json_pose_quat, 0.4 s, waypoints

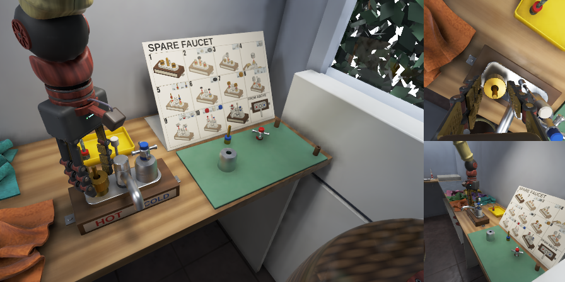R 440 385 964, 1 0 -100, 82 -57 0, 47. Camera 57 256 1350, 76 -20 -62, -19 -98 9
{"arm": {"position": [0.440, 0.385, 0.964], "rotation": [0.001, 0.887, 0.462, 0.003], "gripper": 0.047}}

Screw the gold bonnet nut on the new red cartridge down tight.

{"arm": {"position": [0.440, 0.385, 0.963], "rotation": [0.001, 0.719, 0.695, 0.002], "gripper": 0.046}}
